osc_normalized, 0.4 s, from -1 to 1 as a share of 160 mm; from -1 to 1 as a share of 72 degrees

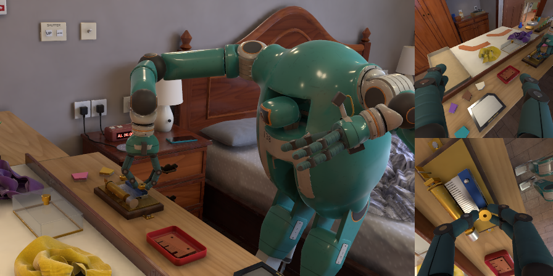R 489 -187 63, 1 1 -100, -91 43 0, 14, tips 0 -16 145, 12 14 146, -12 16 146. L 445 309 307, 76 -50 -41, -61 -78 -17, 126, tips 0 75 145, 12 -74 147, -12 -74 147. Base. Camera 1176 919 630, -61 -73 -31, -78 62 7

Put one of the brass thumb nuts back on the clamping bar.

[-0.022, 0.002, -0.001, 0.004, 0.010, -0.709, 1.00, 0.000, -0.026, 0.010, 0.000, 0.024, 0.012, 0.000, 0.020, 0.008, 0.000, 0.000, 0.000, 0.000, 0.000, 0.000, -1.00, 0.000, 0.000, 0.000, 0.000, 0.000, 0.000, 0.000, 0.000, 0.000, 0.000, 0.000, 0.000]
